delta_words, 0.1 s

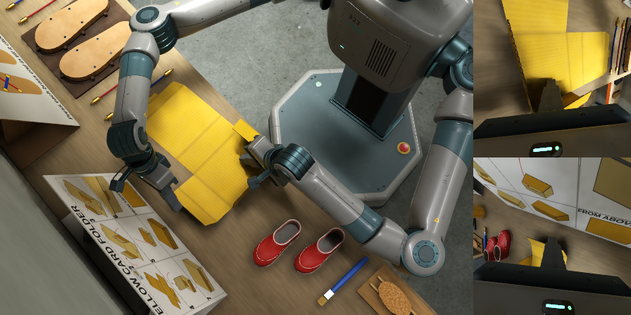R -144 1358 405, 33 89 -30, -67 45 59, 0. L 31 1398 545, -40 84 37, -62 -54 57, 0. Base. Camera 1414, 0 93 37, 100 -1 0

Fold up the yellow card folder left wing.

R right 27 up 43 away 33 tipnear 1 cw 1 tipright 1 L left 1 down 6 near 1 tipaway 0 B500500500
